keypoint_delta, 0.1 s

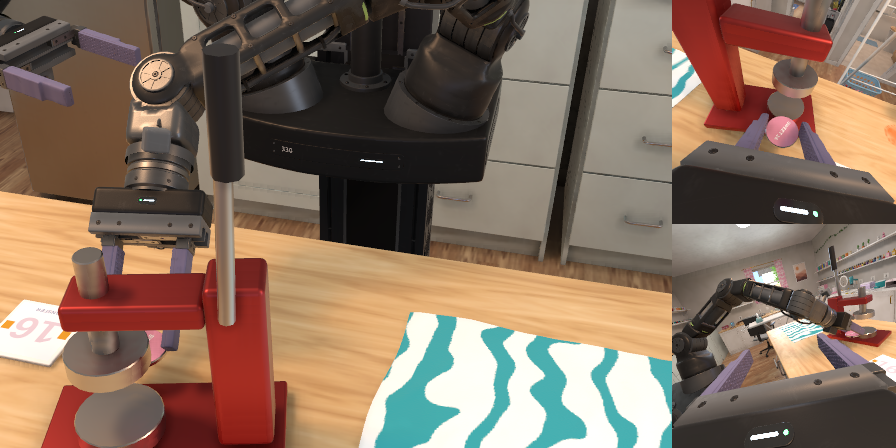R -294 373 925, 87 7 -49, -50 8 -86, 110. L -191 501 582, -5 63 -77, -100 1 7, 53. Camera 567, 0 54 84, 100 0 0

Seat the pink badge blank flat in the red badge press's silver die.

R500500500499500500499500500 L500500497509500499489500500
